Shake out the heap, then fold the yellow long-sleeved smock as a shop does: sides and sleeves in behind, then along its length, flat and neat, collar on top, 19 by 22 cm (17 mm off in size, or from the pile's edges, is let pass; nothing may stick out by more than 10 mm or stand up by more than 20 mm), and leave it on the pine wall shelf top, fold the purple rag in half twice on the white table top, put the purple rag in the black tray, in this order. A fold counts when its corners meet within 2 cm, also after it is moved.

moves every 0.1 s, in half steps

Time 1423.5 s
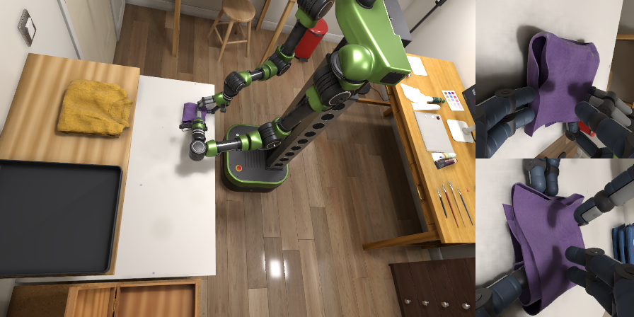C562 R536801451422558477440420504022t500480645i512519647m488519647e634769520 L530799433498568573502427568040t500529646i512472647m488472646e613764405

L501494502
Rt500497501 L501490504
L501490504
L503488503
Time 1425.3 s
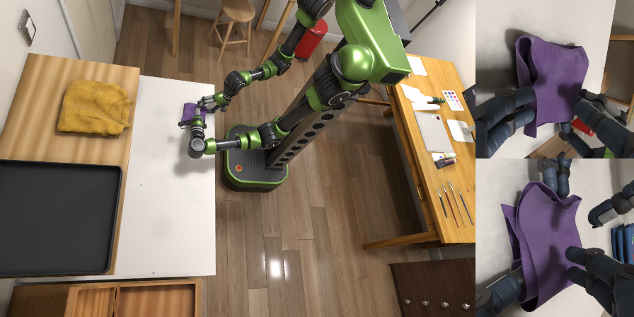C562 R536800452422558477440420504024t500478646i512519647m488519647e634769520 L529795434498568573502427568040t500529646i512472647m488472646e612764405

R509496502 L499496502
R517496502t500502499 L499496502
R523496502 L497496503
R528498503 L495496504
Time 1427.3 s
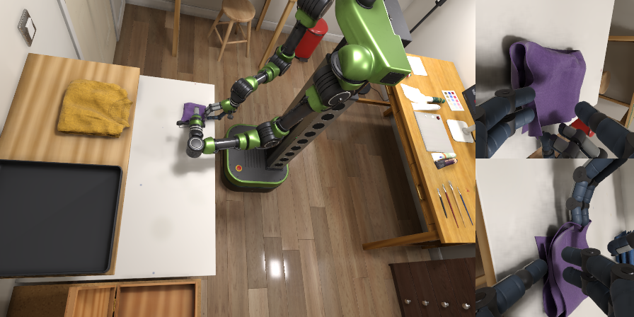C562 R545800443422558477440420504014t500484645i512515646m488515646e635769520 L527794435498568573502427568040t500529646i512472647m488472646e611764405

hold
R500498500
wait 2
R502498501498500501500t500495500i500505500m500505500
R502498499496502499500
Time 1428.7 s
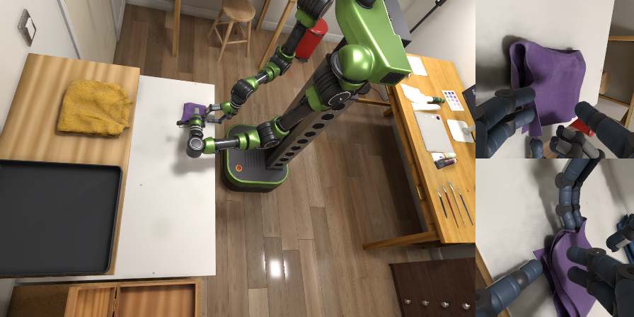C562 R545800440420555479441426530024t500479645i512520646m488520647e635769521 L527794435498568573502427568040t500529646i512472647m488472646e611764405

R502500491474520497500
R502500491474520497500
R500502492474520497500
R500502492475518499500
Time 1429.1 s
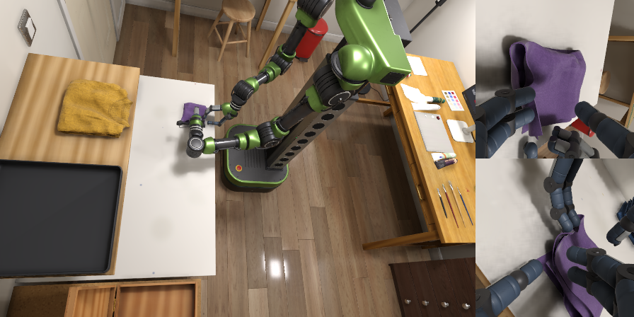C562 R544800438418554480444433548024t500479645i512520646m488520647e637769522 L527794435498568573502427568040t500529646i512472647m488472646e611764405

R495504491475518499500
R495506491473518499500
R494506493473518499500
R492506494475518499500
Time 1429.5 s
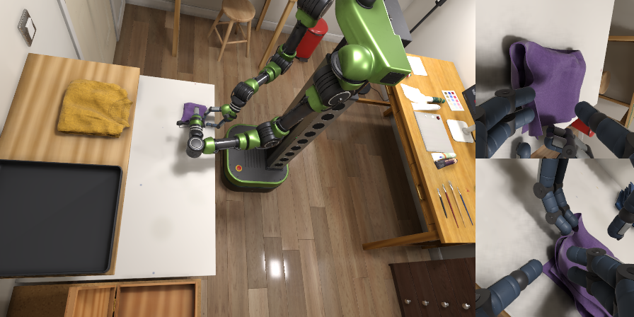C562 R543801436417552481449441563024t500479645i512520646m488520647e637769523 L527794435498568573502427568040t500529646i512472647m488472646e611764405

R491504496477516498500
R491502496479514500500
R487502499485510500500
R485500500
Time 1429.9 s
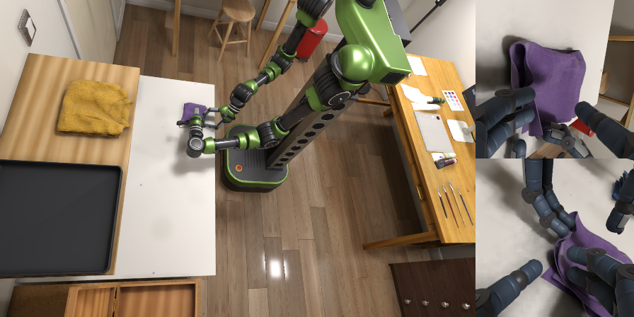C562 R542802436416550482454450573024t500479645i512520646m488520647e638769524 L527794435498568573502427568040t500529646i512472647m488472646e611764405

R479498500
R477498500
R477498500
R477500500
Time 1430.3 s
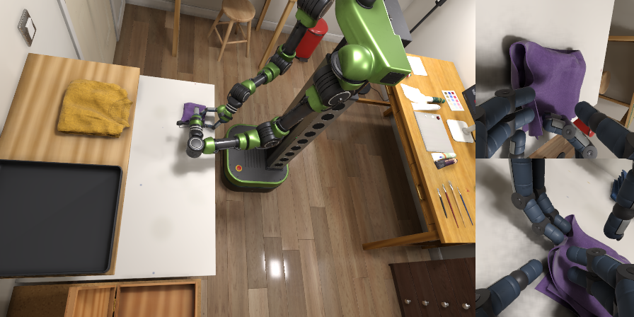C562 R538802436415550482455451574024t500479645i512520646m488520647e636769522 L527794435498568573502427568040t500529646i512472647m488472646e611764405

R482498501
R488498501
hold
hold
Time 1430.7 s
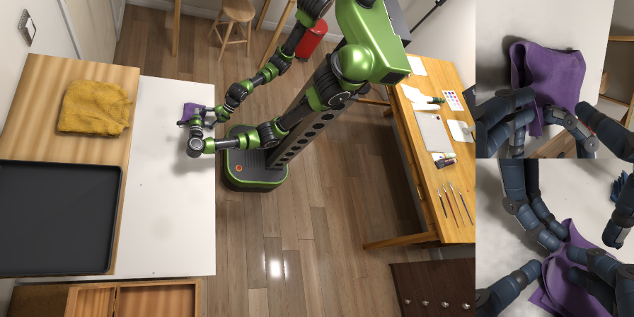C562 R535802436415550482455451574024t500479645i512520646m488520647e635769521 L527794435498568573502427568040t500529646i512472647m488472646e611764405

hold
L502498499
L501498498
R501498502 L503498495
R499498502 L504498491
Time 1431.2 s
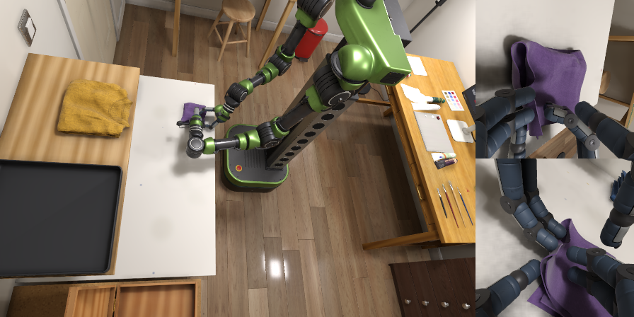C562 R535802436415550482455451574024t500479645i512520646m488520647e635769521 L527794434498568573502427568040t500529646i512472647m488472646e611764405

L503498489
R499498502 L503498487
R499498502 L502498485
R499498502 L502498485
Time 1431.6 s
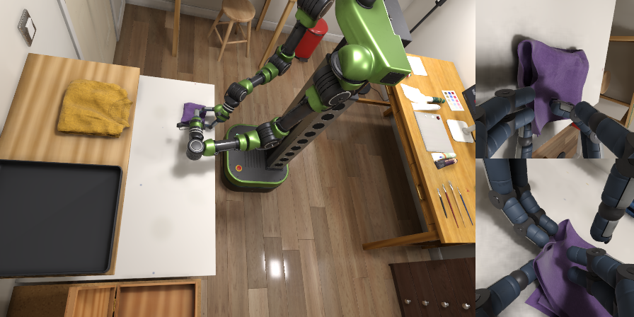C562 R534802436415550482455451574024t500479645i512520646m488520647e635769520 L527794432498568573502427568040t500529646i512472647m488472646e611764404

R499498502 L502496485
R499498502 L502496485
L500496485
L500496485
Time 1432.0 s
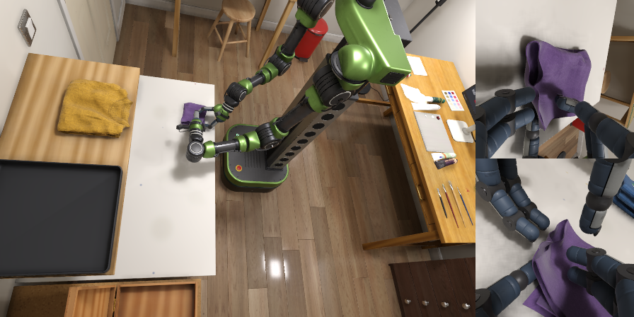C562 R534802436415550482455451574024t500479645i512520646m488520647e634769520 L527794429498568573502427568040t500529646i512472647m488472646e610763403

R501498502 L498496486
L498496486
R501498502 L498496486
L499496488
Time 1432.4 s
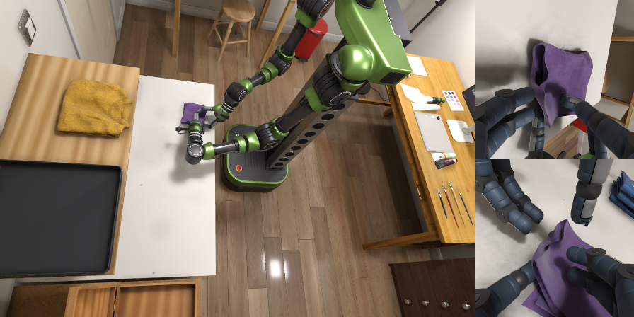C562 R534801436415550482455451574024t500479645i512520646m488520647e634769520 L527794427498568573502427568040t500529646i512472647m488472646e609763402

L499496490
L498496494
hold
hold
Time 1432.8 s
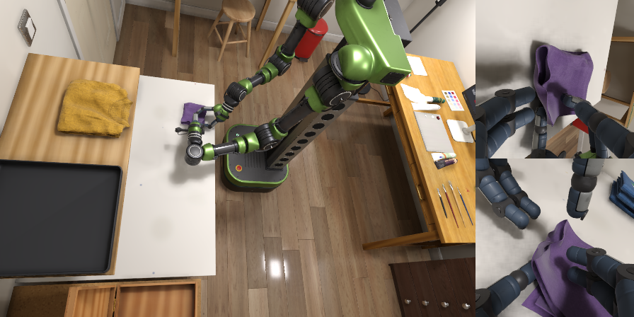C562 R534801436415550482455451574024t500479645i512520646m488520647e634769520 L526793425498568573502427568040t500529646i512472647m488472646e608762402

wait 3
L502498501
hold
hold
R501498502502498501500t500501500i500499500m500498500
R500498500506496500500t500509497i500493498m500493498
R500498500511494501500t500503499i500498499m500498499
R499498498513494501500t500510497i500492498m500492498
